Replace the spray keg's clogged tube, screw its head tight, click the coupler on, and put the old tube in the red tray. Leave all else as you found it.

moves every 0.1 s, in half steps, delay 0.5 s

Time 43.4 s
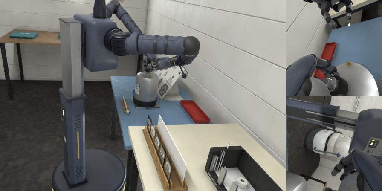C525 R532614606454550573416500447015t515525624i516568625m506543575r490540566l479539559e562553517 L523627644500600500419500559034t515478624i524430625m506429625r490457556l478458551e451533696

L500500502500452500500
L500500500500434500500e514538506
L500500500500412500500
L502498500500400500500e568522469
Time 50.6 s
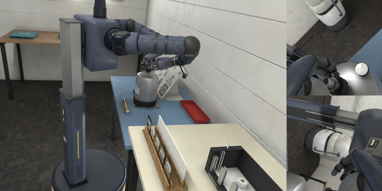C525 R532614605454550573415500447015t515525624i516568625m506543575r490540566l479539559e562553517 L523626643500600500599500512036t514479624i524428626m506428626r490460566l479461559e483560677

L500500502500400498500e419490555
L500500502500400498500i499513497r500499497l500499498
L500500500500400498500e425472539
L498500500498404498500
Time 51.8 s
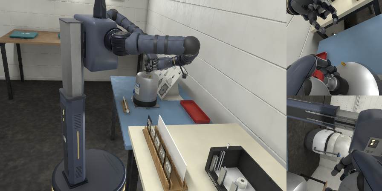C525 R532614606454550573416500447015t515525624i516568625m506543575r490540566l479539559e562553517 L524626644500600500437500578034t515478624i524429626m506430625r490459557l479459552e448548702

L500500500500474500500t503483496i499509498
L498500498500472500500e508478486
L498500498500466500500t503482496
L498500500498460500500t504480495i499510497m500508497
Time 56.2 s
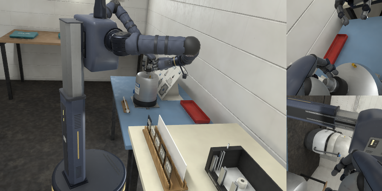C525 R532614606454550573415500447015t515525624i516568625m506543575r490540566l479539559e562553517 L523626643500600500408500540048t515485624i523422626m506421626r490460566l479460559e451532696

L496502506500530500500
L498500504500544500500
L500500500500556500500
L500500498500562500500
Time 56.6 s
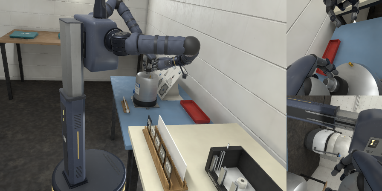C525 R532614605454550573416500447015t515525624i516568625m506543575r490540566l479539559e562553517 L524626643500600500416500555048t515485624i523422626m506421626r490460566l479461560e455524690

L500500500500578500500e528564498
L500500502500594500500
L500502500500602500500e568538469
L500502498500604500500
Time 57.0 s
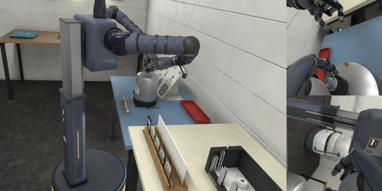C525 R532614606454550573415500447015t515525624i516568625m506543575r490540566l479539559e562553517 L523626644500600500431500572049t515485624i523422626m506421626r490460566l479461560e449542701

L502500498500604500500e579512449
L502500500502604500500
L500500500504604500500e573494439
L500500500504604500500
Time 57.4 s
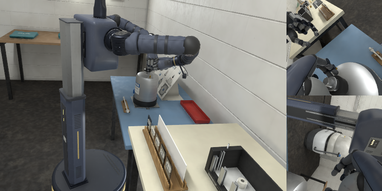C525 R532614606454550573415500447015t515525624i516568625m506543575r490540566l479539559e562553517 L523626644500600500492500600049t515485624i523422626m506421626r490460566l479461560e454557701

L500500502504604500500e555490443
L500500500502604500500
L500500502504604498500e535482457
L500502502504600498500
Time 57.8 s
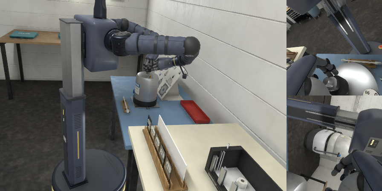C525 R532614606454550573415500447015t515525624i516568625m506543575r490540566l479539559e562554517 L524626644500600499558501582049t515485624i523422626m506421626r490460566l479461560e470562690

L500500502504564500500
L500500502502524500500
hold
hold
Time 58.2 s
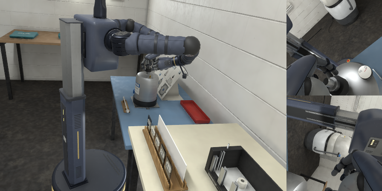C525 R532614606454550573416500447015t515525624i516568625m506543575r490540566l479539559e562553517 L523626643500600498600500507049t515485624i523422626m506421626r490460566l479461560e482560679

L500500500502496500500t500496500i500504499m500504499
L500500498500494500500t500495500i500506499m500506499
L500500498500492500500t500495500i500505500m500505500
L500500500500486500500t500496500i500504500m500504500e500496500
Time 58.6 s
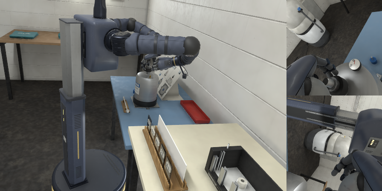C525 R532614606454550573416500447015t515525624i516568625m506543575r490540566l479539559e562553517 L523626644500600500595500468049t515485624i523422626m506421626r490460566l479461560e485558674

L500500502500476500500t500496500i500504500m500504500
L500498500500464500500t501500500i500501500m500501500
L500500500500438500500t501492499i500503500m500504499r500500499l500500499
L500500500500412500500t502483496i499507498m500508497r500500497l501500497e476514530
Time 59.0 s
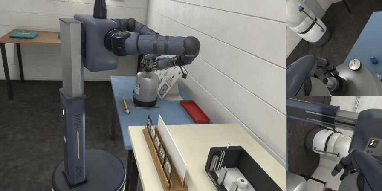C525 R532614606454550573415500447015t515525624i516568625m506543575r490540566l479539559e562553517 L524626644500600500595500470042t515482624i523425625m506425625r490460566l479461560e485558674

L500500500500400498500t502478494i499511497m500511496
Re500500500 L500500500500398498500r500500497l501499497e453506551
L500498500498398500500t502479495i498512498m499513497r500500497
Re500500500 L500498500498398500500r500500497l500500498e435500557
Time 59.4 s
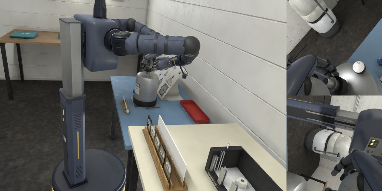C525 R532614606454550573415500447015t515525624i516568625m506543575r490540566l479539559e562553517 L523626644500600500599500488037t515480625i524428625m506427625r490460566l479461560e484558675

L500498500500398500500r500500497l500500498
L500500500500400498500t502478494m500511496r500500497l500500498e423490553
L500500500500400498500
R500500500 L500500500500400500500r500499498l500499498e427466537
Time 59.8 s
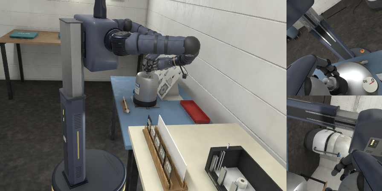C525 R532614606454550573415500447015t515525624i516568625m506543575r490540566l479539559e562553517 L524626644500600501577499564034t515477624i524429625m507428625r490460562l479460556e477561684

L500500500500404500500
L500498500500412498500
L500498500500432498500r499499499l500499499e474442502
L502500500498456498500
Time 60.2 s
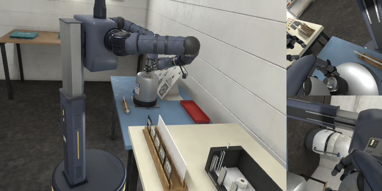C525 R532614606454550573416500447015t515525624i516568625m506543575r490540566l479539559e562553517 L523626644500600501510499600034t515478624i524429625m506429625r490460559l479460553e462560696

L502500500500470500500
L500498500500474500500r500499499e508452484
L502500500500474500500
L502500500500474500500e523434466
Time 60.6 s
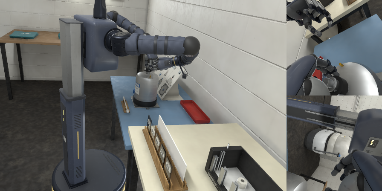C525 R532614606454550573416500447015t515525624i516568625m506543575r490540566l479539559e562554517 L523626644500600500444500583034t515478624i524429625m506429625r490459557l478459552e449551702

L500500500502474500500
L502500500502474500500e527432454
L500500500500472502500
L498500500498470502500
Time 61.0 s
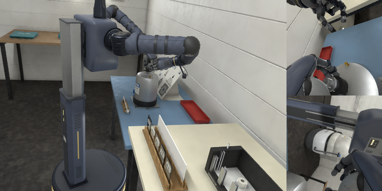C525 R532614606454550573415500447015t515525624i516568625m506543575r490540566l479539559e562553517 L523626644500600500427500569034t515478624i524429625m506429625r490458557l478458551e448541700

L500500500500466500500
L500500502500462498500
L500500502500462500500
L500500500500462500500
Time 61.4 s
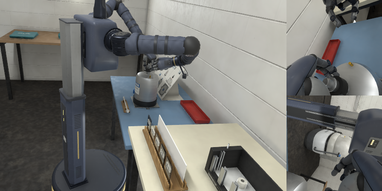C525 R532614605454550573416500446015t515525624i516568625m506543575r490540566l479539559e562553517 L523626644500600501414500551034t515478624i524430625m506429625r490458556l478458551e454526692

L500500500500442500500
L500500500500416500500e542530489
L500500500500402500500
L502500500500398500500e579514457
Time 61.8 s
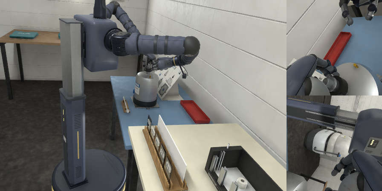C525 R532614606454550573415500447015t515525624i516568625m506543575r490540566l479539559e562553517 L523626644500600500404500527034t515478624i524429626m506429625r490458556l478458551e450534697

L502498500500396502500
L500498500502396502500
L500500500502398500500e571520445
L500500500500398500500e561512445
